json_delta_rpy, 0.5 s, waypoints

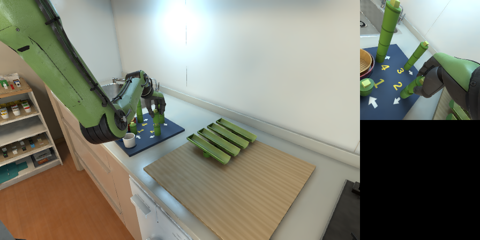R 525 -291 130, 4 -2 -100, 93 -36 4, 24, tips 15 28 124, 21 67 125, 4 67 125, -12 61 122. Base. Camera -267 -493 532, 87 9 -48, 9 -100 -3

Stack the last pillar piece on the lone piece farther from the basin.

{"arm": {"position": {"x": -1.8, "y": 0.8, "z": -11.4}, "rotation": {"roll": -0.1, "pitch": -0.1, "yaw": 0.7}, "grip": 0.10, "thumb": {"thumb_x": 3.0, "thumb_y": 27.1, "thumb_z": -9.8}, "index": {"index_x": -0.7, "index_y": -17.6, "index_z": -6.0}, "middle": {"middle_x": 0.8, "middle_y": -10.3, "middle_z": -3.5}, "ring": {"ring_x": 0.0, "ring_y": -0.1, "ring_z": 0.0}}}
